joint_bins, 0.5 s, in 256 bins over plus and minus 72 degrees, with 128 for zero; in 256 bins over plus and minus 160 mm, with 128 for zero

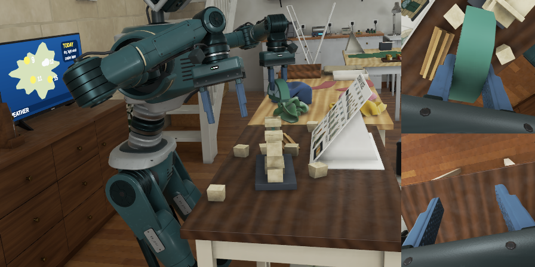R joints 101 89 -76 138 -87 108 -42, 304 -364 289, 19 -19 -96, -98 -1 -19, 66. L joints 93 61 -79 126 99 -100 5, 355 231 248, 0 0 -100, -87 -49 0, 31. Torso joints 415. Base. Camera 522 -1350 522, -27 93 -26, 96 26 -7

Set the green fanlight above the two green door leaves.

128 128 128 128 129 129 128 152 129 86 123 119 125 133 135 54 127 128 128 128
